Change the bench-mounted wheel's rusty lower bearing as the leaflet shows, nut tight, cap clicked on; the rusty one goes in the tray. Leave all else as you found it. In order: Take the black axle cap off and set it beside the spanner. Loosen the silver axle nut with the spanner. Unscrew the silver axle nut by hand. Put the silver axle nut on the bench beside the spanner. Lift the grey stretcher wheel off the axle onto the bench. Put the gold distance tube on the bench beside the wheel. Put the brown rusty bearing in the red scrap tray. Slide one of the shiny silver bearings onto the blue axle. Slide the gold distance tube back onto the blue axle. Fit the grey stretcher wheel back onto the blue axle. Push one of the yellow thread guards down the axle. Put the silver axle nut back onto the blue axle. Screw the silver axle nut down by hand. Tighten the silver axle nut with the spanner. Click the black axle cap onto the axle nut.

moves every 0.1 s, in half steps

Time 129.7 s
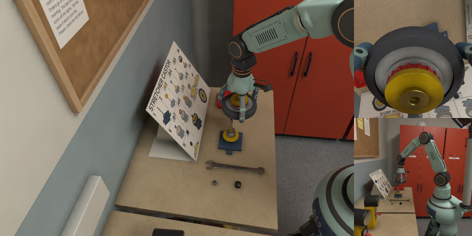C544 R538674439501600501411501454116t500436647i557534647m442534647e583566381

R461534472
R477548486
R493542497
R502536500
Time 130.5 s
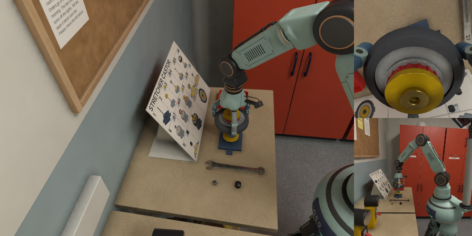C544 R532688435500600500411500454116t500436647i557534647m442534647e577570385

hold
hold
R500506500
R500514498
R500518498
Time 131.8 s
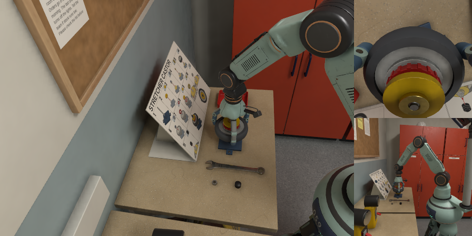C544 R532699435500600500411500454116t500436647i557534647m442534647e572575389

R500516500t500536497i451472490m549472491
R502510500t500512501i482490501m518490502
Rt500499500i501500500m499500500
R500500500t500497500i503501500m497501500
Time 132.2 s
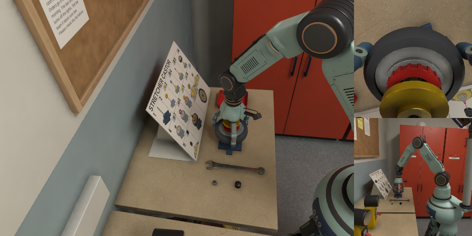C544 R533701435500600500411500454118t500435647i558535647m440535647e571576390

Rt500495500i504502500m496502500
Rt500485499i511505500m489506500
Rt500487499m491505500
Rt500492499i505502500m497501500
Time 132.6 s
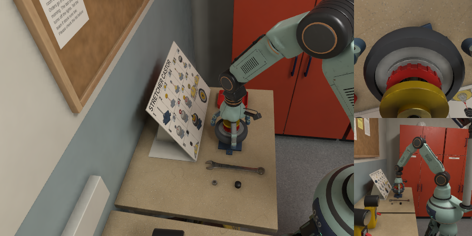C544 R533701435500600500411500454142t500422646i568540647m430541647e571576390

Rt500499500
Rt500502500
hold
hold
R498480500
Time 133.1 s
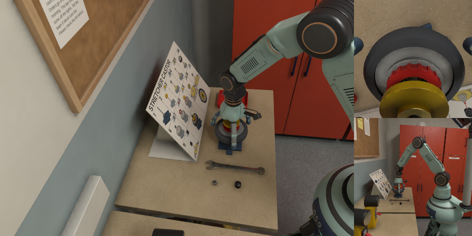C544 R533701435500600500411500454140t500422646i567539647m432539647e571576390

R498462500
R500462498
R498470500t500506501i495497500m505497500
R498478500t500512501i490494500m510494500
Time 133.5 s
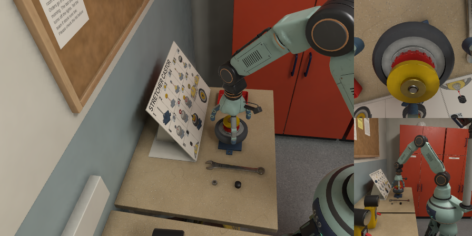C544 R532693435500600500411500454134t500425647i565538647m435537647e574573387

R500484500i490494500m510495500
R500488500t500508500i491494500m509495500
R500488500t500505500i491494500m509495500
R500488500i490494500m509494500
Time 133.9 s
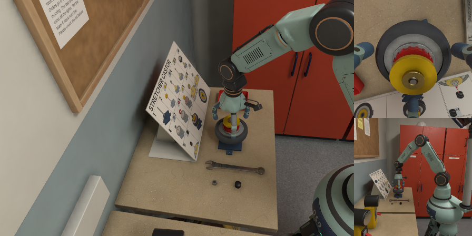C544 R532690435500600500411500454108t500436647i553530647m447531647e575571386

R500488500t500505500i490495500m509495500
R500486500t500507500i490495500m509495500
R500486500t500508500i490494500m510495500
R500488500t500508499i490494496m510494498
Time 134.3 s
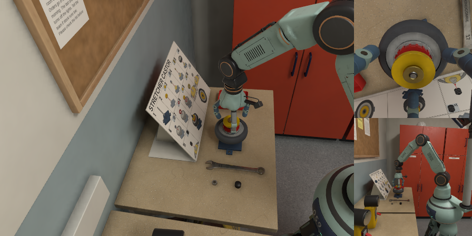C544 R532687435500600500411500454086t500444647i541524647m458525647e577570385

R500488500t500508499i490494492m510494494
R498488500t500508500i490494489m510494490
R500488500t500509499i493496491m510494487
Rt500512493m504498494
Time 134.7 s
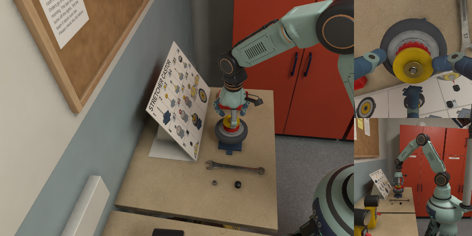C544 R532685435500600500411500454062t500453647i530517637m469518638e578569384

R500498500t500512490i497498496m503498495
Rt500512488i496498497m503498498
Rt500512493i497498499m503498499
Rt500514497i486492493m515492492
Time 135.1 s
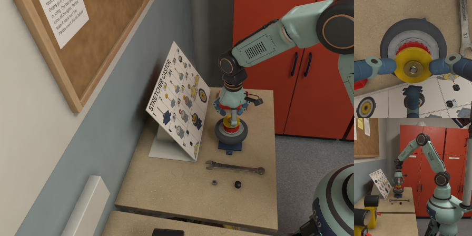C544 R532685435500600500411500454044t500470634i526515633m474515633e578569384

Rt500498502i499499500m502499500
Rt500497498
Rt500496498m494503503
R500502500t500501498i498499499m502499499
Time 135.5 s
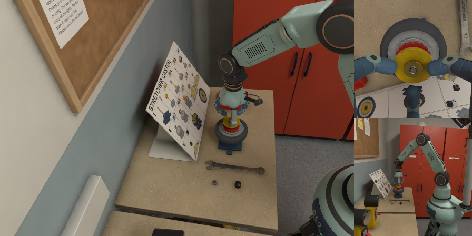C544 R532685435500600500411500454041t500470633i524514632m476514633e578569384

R500512500t500510496i485492491m514492491
R500520500t500500499i497498499m503498499
R500516500t500499500i505503502m495503502
hold
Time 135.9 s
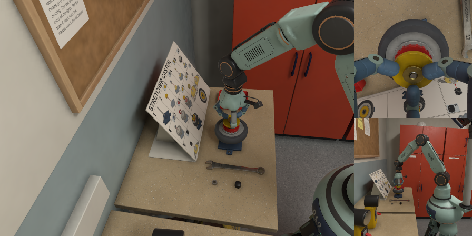C544 R532688435500600500411500454035t500472632i521512631m479512631e576570385

hold
hold
hold
R500504500
R500508500
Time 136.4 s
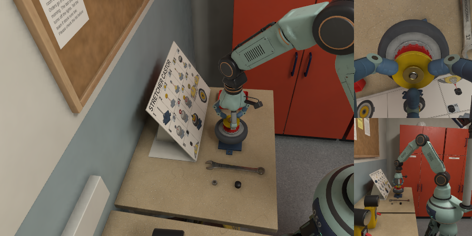C544 R532688435500600500411500454042t500471633i525514632m475515632e576570385

R500510500
R500512500
R500516500i500500501
R500518500
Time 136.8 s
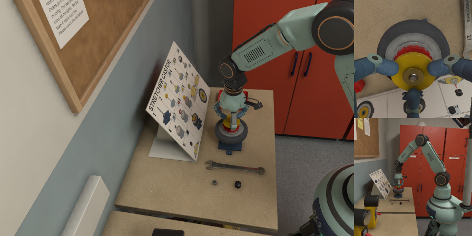C544 R532689435500600501411500454040t500472632i525514631m476514631e576571385

R500522500m499500502
R500524500t500499502i501501503
R500522500i502501503m498501503
R500522500
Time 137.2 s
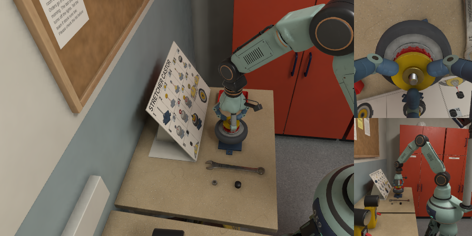C544 R532691435500600501411500454040t500472632i524514631m476514631e575572386

R500524500i502502503m498501503
R500524500t500498502m497501503
R500524500i503502504m497501504
R500524500
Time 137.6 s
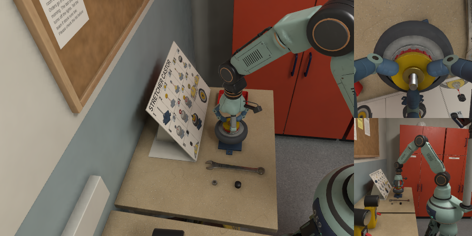C544 R532693435500600501411500454040t500472632i524514631m476514631e574572387

Rt500498503
Ri504503505m496502504
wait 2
R500528500i505503505m495502504
R500532500t500497503
Ri505504506m495502505
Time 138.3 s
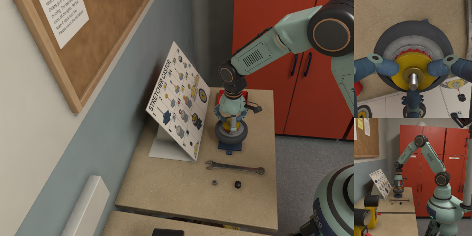C544 R532693435500600501411500454040t500472632i524514631m476514632e574572387

R500532500t500497504i506504506m494503505
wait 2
R500522500t500493504i509506506m491505505
R500512500i510507506m490505505
R500502500t500492504i511507506m489505505
R502490498i511507505
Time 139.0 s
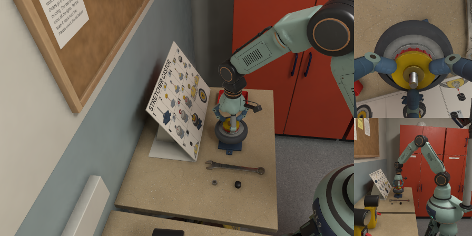C544 R532692435500600500411500454049t500467634i528516634m471516634e575572387

R500470498
R500448500500498500500t500506498i496497498m506497498
R500438498500488500500t500508497i487492496m513493496
R499442494500474500500t500512497i486492496m513493496
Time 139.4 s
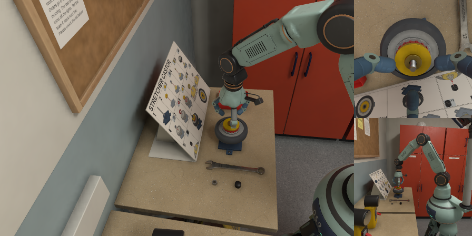C544 R532682435500600500413500451050t500469634i530518636m471516635e578569383

R490468479500456500500t500500499i496498499m503499499
R481498461500440500500t500509493i487492490m512494491
R472524442500428498500t500501500i497498499m503499500
R468540428500418498500i497498498m503499499
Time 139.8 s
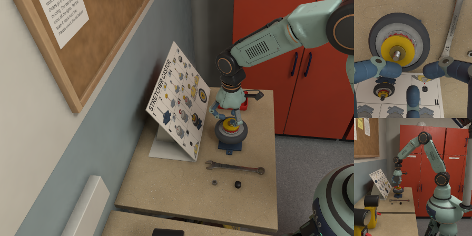C544 R528680426500600500442500419026t500477630i517510629m482510629e579567378

R464550421500412500500t500503499i487493494m513492494
R462552417500410500500t500501501i502501502m499501502
R461550415500410500500m497501502
R461550415498408500500
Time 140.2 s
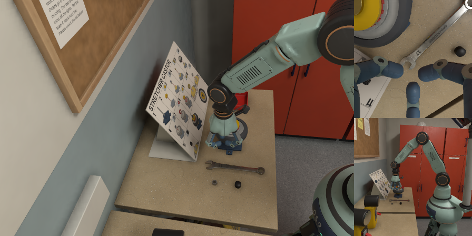C544 R520691408500600501506501400023t500477632i516509631m484509631e572569374

R462550417498410500500i504502502
R465548423500416500500
R474538440500432502500
R481524459498454502500
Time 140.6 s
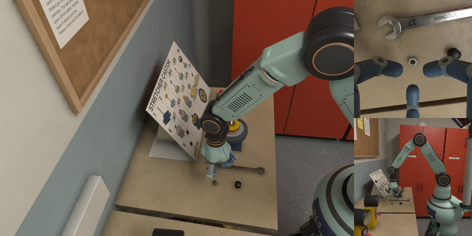C544 R513701392500600501564500423029t500477633i520511633m480511632e564573369

R490512479498478500500
R497504494
hold
hold
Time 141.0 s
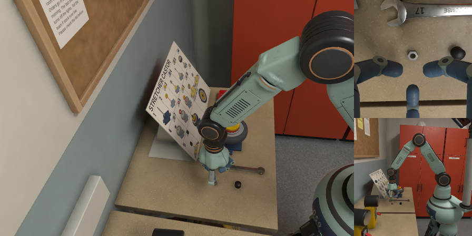C544 R512703389500600500571500429029t500477633i520511633m480511632e563574369

R500520500
R500542500
R500558500
R498564500
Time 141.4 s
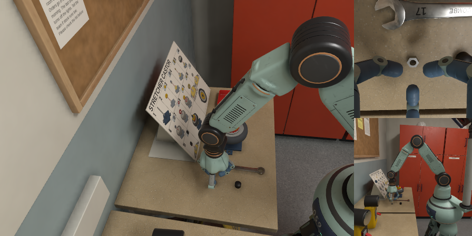C544 R512711389500600500571500429029t500477633i520511633m480511632e558578371

R500550500
R500528500
R500512500
hold
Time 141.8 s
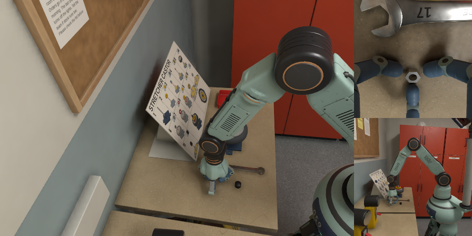C544 R511718389500600500571500429029t500477633i520511633m480511632e553582372

hold
Rt500506500i496498500m504498500
hold
Rt500506500i496498500m504498500
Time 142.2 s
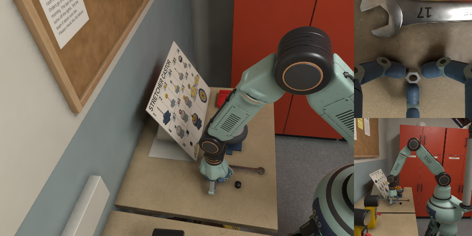C544 R511718389500600500571500429022t500482633i517510633m483510633e553582372

Rt500504500i496497500m504498500
Rt500504500i496497500m504498500
Rt500504500i496497500m504498500
Rt500504500i495498500m504498500
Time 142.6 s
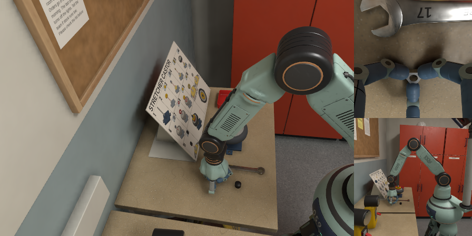C544 R511718389500600500571500429015t500486633i514507633m486508633e553582372

Rt500501498i498499498m502499498
Rt500503497i494497496m505497496
Rt500505495i491495493m509495493
hold
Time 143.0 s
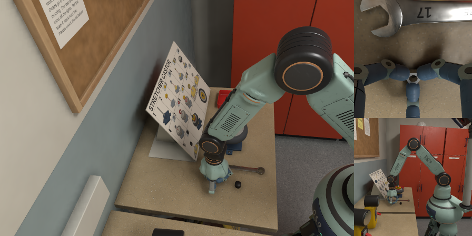C544 R511718389500600500571500429012t500486632i512507632m487507632e553582372

hold
R500484500500502500500
R502464502500504500500
R506446513500508500500
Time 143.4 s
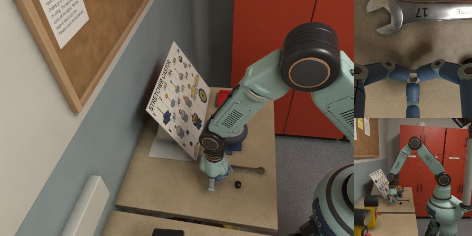C544 R511715390500600500570500428012t500487632i512507632m487507632e556580371

R513434528500512500500
R523436551500514500500
R532446568500516500500
R537452577500516500500
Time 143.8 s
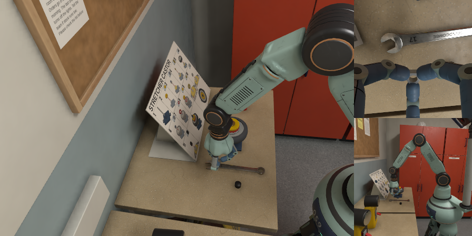C544 R517700402499600500560500420012t500487632i512507632m487507632e566573373

R538454581500516498500
R538454583502516498500
R538452583502516500500
R538454581500516500500
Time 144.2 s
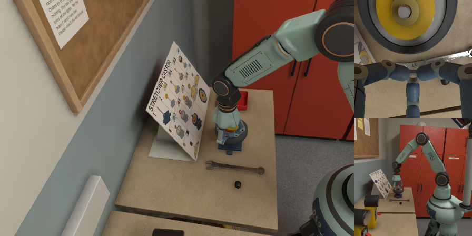C544 R525689420499600500550500413012t500487632i512507632m487507632e574569378

R538456579500516498500
R532466568502514498500
R523478553502510500500
R514500532502508500500
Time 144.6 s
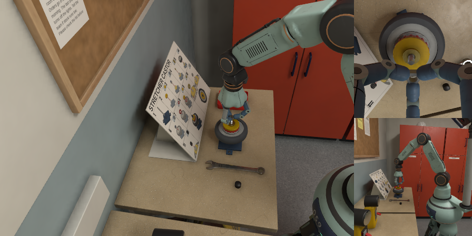C544 R532683434499600500541500409012t500487632i512507632m487507632e578568382

R507518517500508498500
R503516506
R500506502
hold
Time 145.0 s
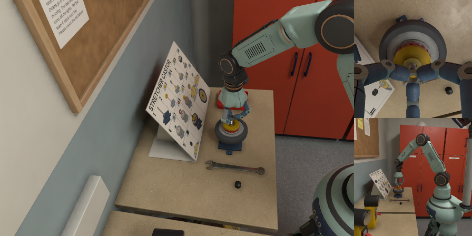C544 R532686435500600499539499408012t500487632i512507632m487507632e577570384

hold
R500502498
R500508500
R498510500
R498510500
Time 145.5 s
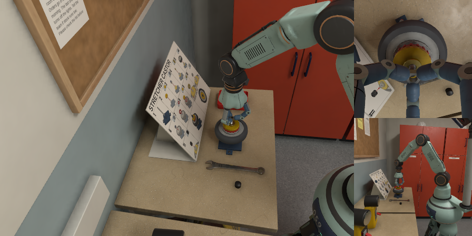C544 R532687435500600499539499408012t500487632i512507632m487507632e577570385

R500510500t500504498i492495494
R500510500
R500510500
R500510500
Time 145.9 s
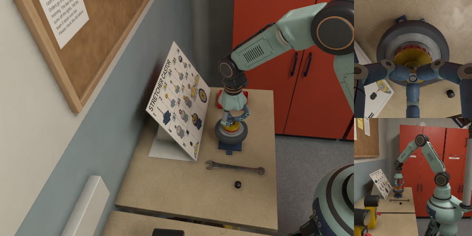C544 R532689435500600499539499408012t500486632i512506632m487507632e576571386

R500508500
hold
hold
R502504500500544502500
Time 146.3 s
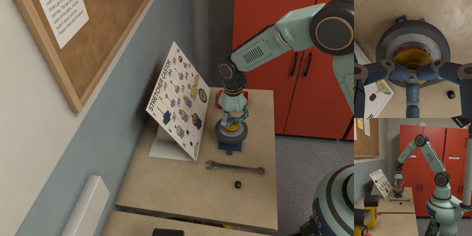C544 R532690435500600500535500406012t500486632i512506631m487507632e576571386

R502504500500590502500
R500502500500604500500
R500502500500606500500
R500504500500606500500
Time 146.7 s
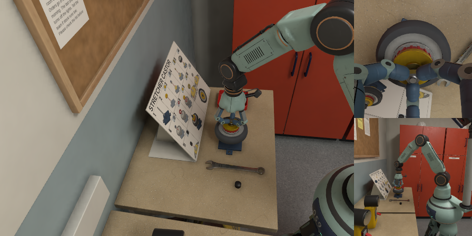C544 R532690435500600501459500409012t500486632i512506631m487507632e576571386

R500504500498608500500
R500502502498608500500
R502502502500606500500
R502504500500606500500
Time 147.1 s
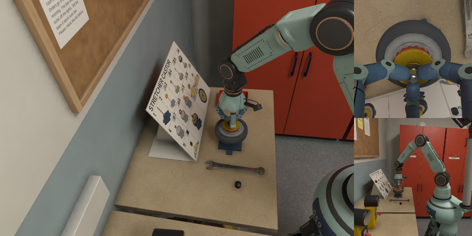C544 R532690435500600500406500466012t500486632i513506631m487507632e576571386

R500504500500606502500
R500502502498606502500
R502502502498606500500
R502504502500606500500
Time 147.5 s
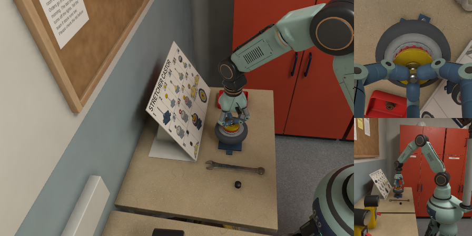C544 R532690435500600500406500535012t500486632i513506631m488507631e576571386

R500504500500606500500m507495495
R502502500498606502500
R502502502498608502500
R502502502500606500500
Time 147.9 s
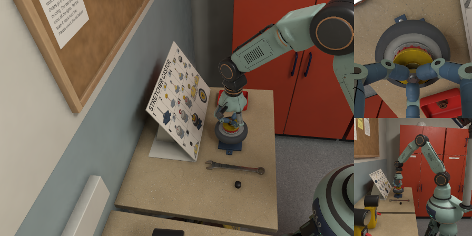C544 R532690435500600500460500592012t500486632i513506631m488507631e576571386

R502502500500606500500
R502502500500606500500
R502502500498608500500
R502502500498606500500
